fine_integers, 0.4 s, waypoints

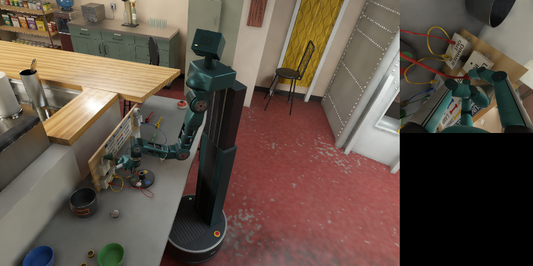R 479 -187 188, 53 -54 -65, 45 -47 76, 20, tips 0 29 103, 11 7 148, -12 7 147. Base. Camera 734 875 1269, -49 -62 -61, -82 57 8
47922,-18696,18776,21455,8690,4036,2034,0,2891,10348,1130,652,14771,-1165,673,14732,0,0,0

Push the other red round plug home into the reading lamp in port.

49729,-20551,14800,21452,8698,4045,584,0,2892,10343,-130,-67,13948,112,-56,13914,-3,0,7
